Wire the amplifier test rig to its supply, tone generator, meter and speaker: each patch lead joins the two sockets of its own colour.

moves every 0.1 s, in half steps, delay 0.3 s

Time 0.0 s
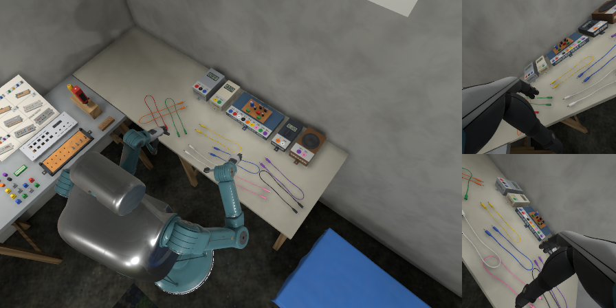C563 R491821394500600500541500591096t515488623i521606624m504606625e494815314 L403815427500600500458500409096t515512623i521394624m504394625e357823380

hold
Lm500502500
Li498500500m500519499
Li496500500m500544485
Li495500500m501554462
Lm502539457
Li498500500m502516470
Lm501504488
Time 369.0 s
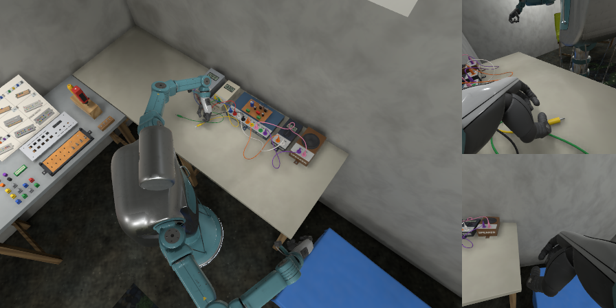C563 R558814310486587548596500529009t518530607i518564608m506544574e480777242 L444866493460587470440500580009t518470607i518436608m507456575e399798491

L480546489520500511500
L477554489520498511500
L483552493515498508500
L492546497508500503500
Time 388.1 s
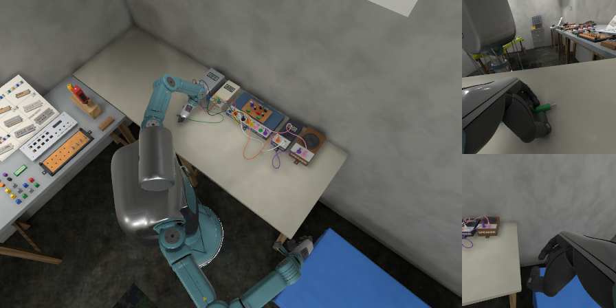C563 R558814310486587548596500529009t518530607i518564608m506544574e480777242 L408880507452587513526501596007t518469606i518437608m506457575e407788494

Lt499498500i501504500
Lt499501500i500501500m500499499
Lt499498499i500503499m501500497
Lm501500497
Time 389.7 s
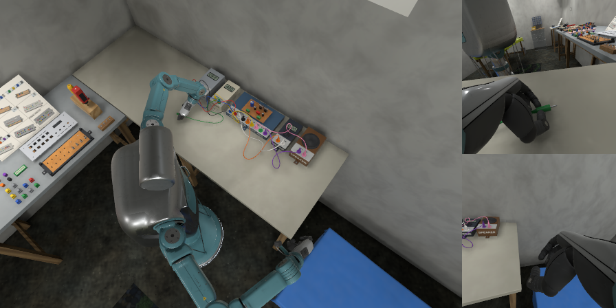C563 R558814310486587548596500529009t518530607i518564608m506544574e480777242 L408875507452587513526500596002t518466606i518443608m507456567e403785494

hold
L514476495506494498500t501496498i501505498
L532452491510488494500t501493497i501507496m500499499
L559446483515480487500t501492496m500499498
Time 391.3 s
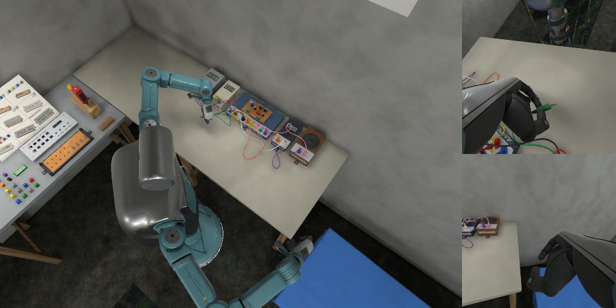C563 R558814310486587548596500529009t518530607i518564608m506544574e480777242 L454855489475590536458456580000t518465607i519444608m507455562e393776494

L569488451530460471500e564502503
L570488449532460472500t501492496e588502500
L570488449532460472500
L571490451530460471500
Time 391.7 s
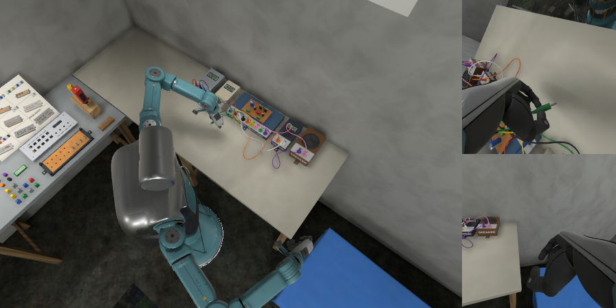C563 R558814310486587548596500529009t518530607i518564608m506544574e480777242 L467853481480585548433452557001t519465607i520444608m507455562e398777495

L575488453530462471500
L579486457530462474500
L581486461530462474500
L585486473530462474500e617518433
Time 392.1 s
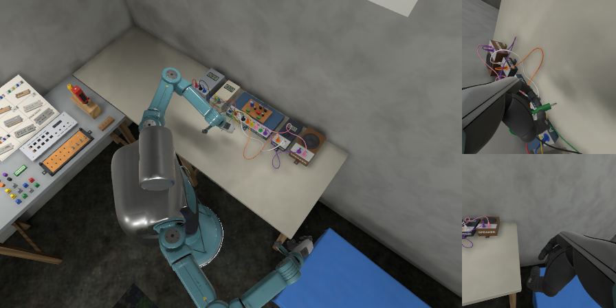C563 R558814310486587548596500529009t518530607i518564608m506544574e480777242 L481850470481577561413458525001t519465607i520444608m507455562e419779493

L589484486530464474500t501491495i501508495e603514429
L592480505530464474500t501489494i501509494e586514428
L591482522529466475500t501488493i501511493e568514432
L592486542527468476500t502486492i501512492e557512437
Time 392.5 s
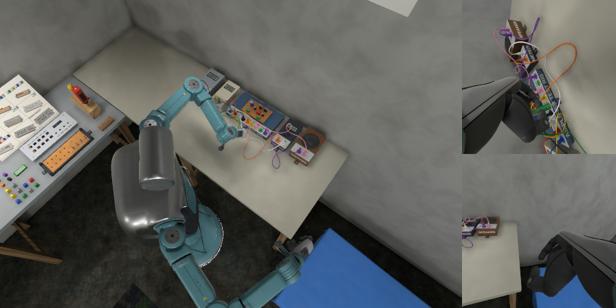C563 R558814310486587547596500529009t518530607i518564608m506544574e480777242 L501846463475565572404477487001t519465607i520444608m507455562e450784478

L588494556526470478500t502485491i502513492e548518437
L581508565523472480500t502484491i503514492e541526435
L570524569520476483500e533534431
L545550551514486488500t501485491i503514491e527546437
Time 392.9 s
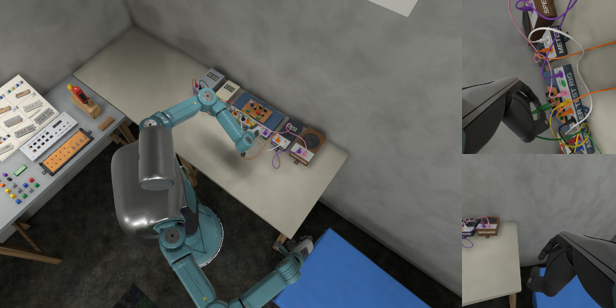C563 R558814310486587548596500529009t518530607i518564608m506544574e480777242 L517843467468556576407497463000t519465606i519444607m507455562e461786467

L520572525
L504576507502502499500
L498564504
L498538501t501486492
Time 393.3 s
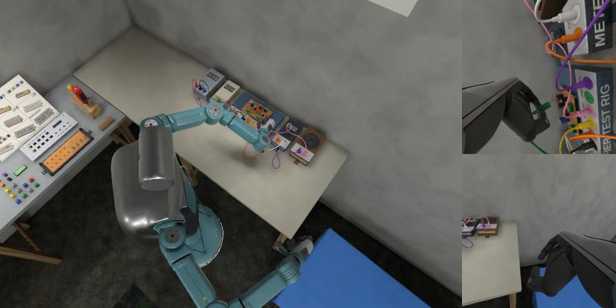C563 R558814310486587548596500529009t518530607i518564608m506544574e480777242 L532849479460549577416514447000t520464606i519444608m507455562e469796450

L500516500t500490495i502510494
L501504502t499493496i501507496
hold
hold
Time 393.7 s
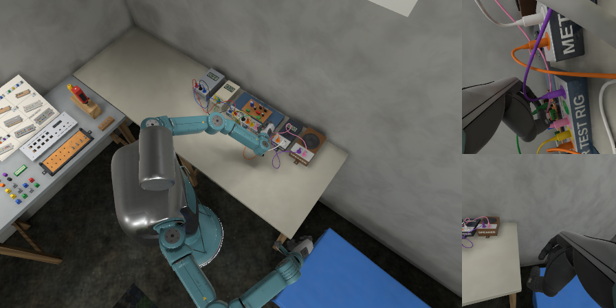C563 R558814310486587548596500529009t518530607i518564608m506544574e480777242 L532859480460549578416515448000t520464606i519444608m507455562e469802445

L498502501502502509500
L497504503506506516500
L496506501506508519500
L494506500505506517500
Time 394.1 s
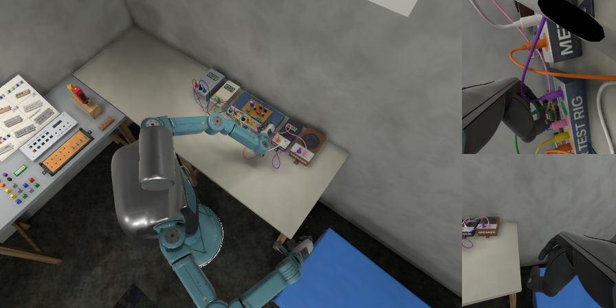C563 R558814310486587548596500529009t518530607i518564608m506544574e480777242 L532860480461549578416515448000t519465606i519444608m507455562e469802445

L492504494502504511500
L489502488501502504500
L491500489
L495500494
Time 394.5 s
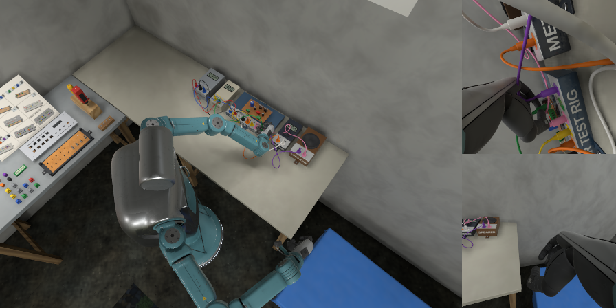C563 R558814310486587548596500529009t518530607i518564608m506544574e480777242 L531861480458541581412505453000t519465606i519444608m507455562e469803444

hold
hold
hold
L500502497
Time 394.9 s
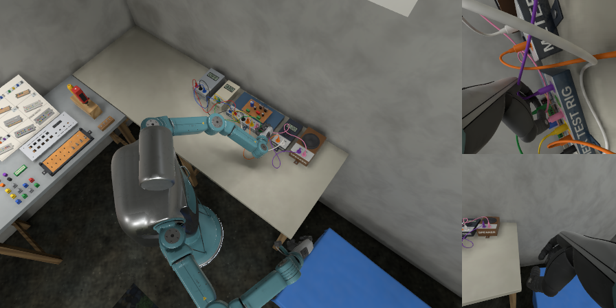C563 R558814310486587548596500529009t518530607i518564608m506544574e480777242 L529861478459540582412505453000t519465606i519444608m507455562e468803445

L503504495
L502506496
L500506497
L499510498
L500514500
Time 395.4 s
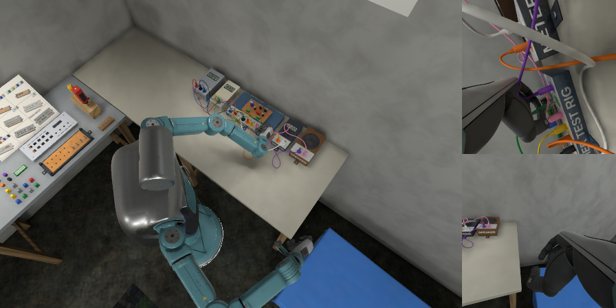C563 R558814310486587548596500529009t518530607i518564608m506544574e480777242 L530861478459540582412505453000t519465606i519444608m507455562e469804444

hold
Lt500492496i501508495
L500504500t501490496i502510495
Lt501489495i502511494
